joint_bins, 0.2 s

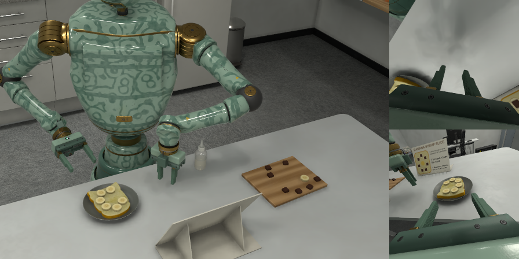R joints -25 44 -27 130 140 13 51, 328 -142 84, 78 55 -31, 58 -81 1, 80. L joints 75 41 -95 116 93 -94 73, 389 152 65, 0 -2 -100, 54 84 -1, 41. Torso joints 312. Base. Camera 1758 69 1176, -83 10 -55, 9 99 6

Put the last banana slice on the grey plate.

128 128 128 128 128 128 128 185 124 164 132 138 124 138 99 95 128 128 128 128
